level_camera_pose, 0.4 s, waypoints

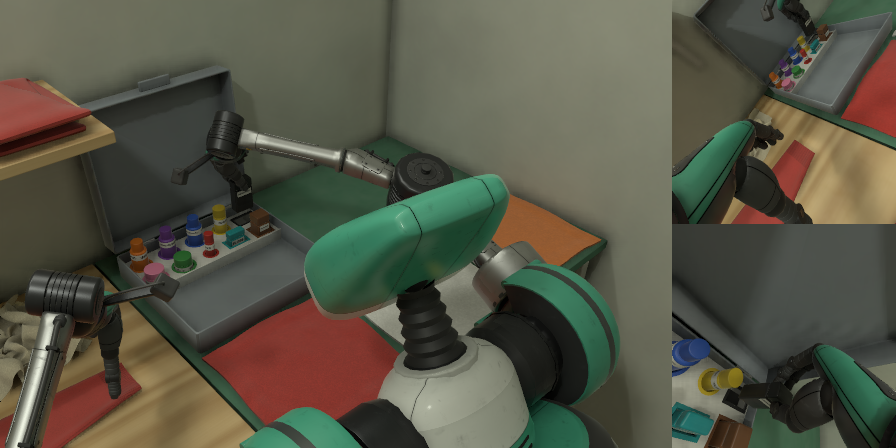R -189 672 1130, 32 89 31, -57 -9 82, 17, tips 15 30 124, 24 61 126, 7 63 125, -10 43 56, -22 42 51. L -298 659 644, 0 100 -1, 28 -1 -96, 96, tips 15 12 123, 21 -106 124, 4 -106 125, -13 -107 122, -28 -104 102. Base. Camera 789, 0 56 83, 100 0 0
R453668533532589531443491582017t500500500i500500500m500500500r500500500l500500500 L426665411500600499528499404096t500500500i500500500m500500500r500500500l500500500 B500500500

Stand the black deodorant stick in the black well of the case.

R453670533531589532443491582003t501515495i499491497m499494497l501499501
